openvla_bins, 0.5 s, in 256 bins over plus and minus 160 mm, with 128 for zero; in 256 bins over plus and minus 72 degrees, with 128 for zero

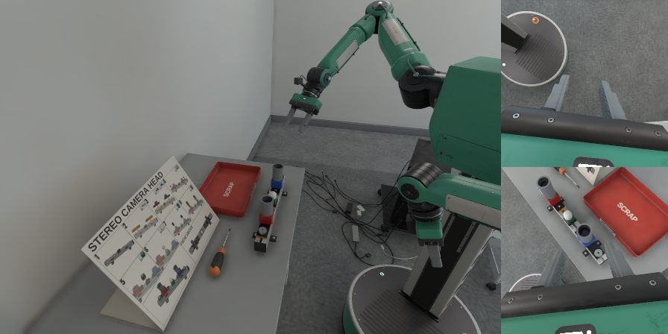R 166 -155 1084, -45 89 3, -71 -38 59, 59. L 456 214 699, 38 86 33, -44 48 -76, 45. Base. Camera 744, -1 -84 -54

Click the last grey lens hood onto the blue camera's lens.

128 129 128 128 128 128 136 128 128 128 128 128 128 104 128 128 128
